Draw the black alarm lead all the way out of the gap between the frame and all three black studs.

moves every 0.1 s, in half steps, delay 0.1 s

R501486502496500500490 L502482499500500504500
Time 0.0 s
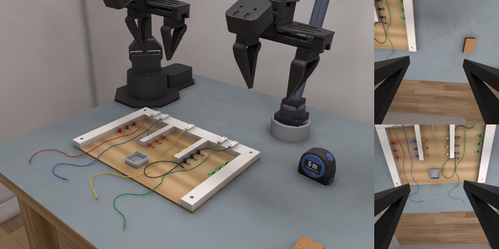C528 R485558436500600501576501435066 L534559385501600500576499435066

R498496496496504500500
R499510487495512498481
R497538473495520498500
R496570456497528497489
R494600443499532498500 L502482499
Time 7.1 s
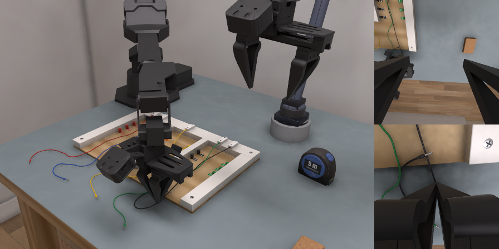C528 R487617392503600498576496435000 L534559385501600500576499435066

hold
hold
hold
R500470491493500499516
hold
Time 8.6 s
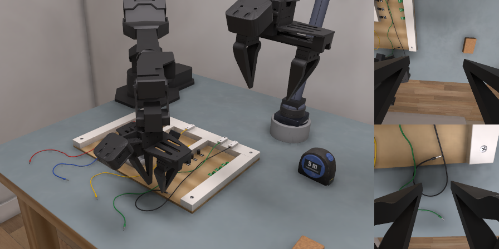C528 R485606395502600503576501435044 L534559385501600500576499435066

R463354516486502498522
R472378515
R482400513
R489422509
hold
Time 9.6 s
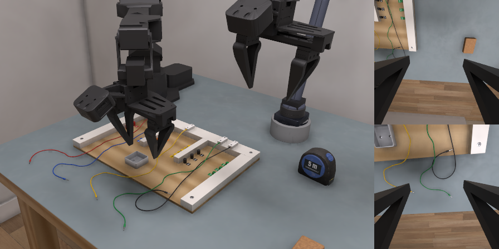C528 R480592398502600501576499434066 L534559385501600500576499435066

hold
hold
hold
hold
hold
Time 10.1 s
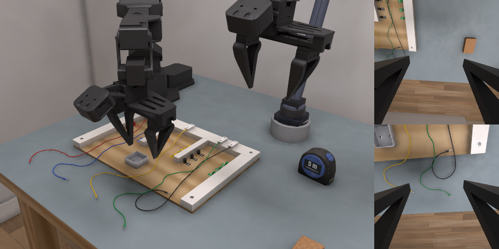C528 R480592398502600501576499434066 L534559385501600500576499435066

done
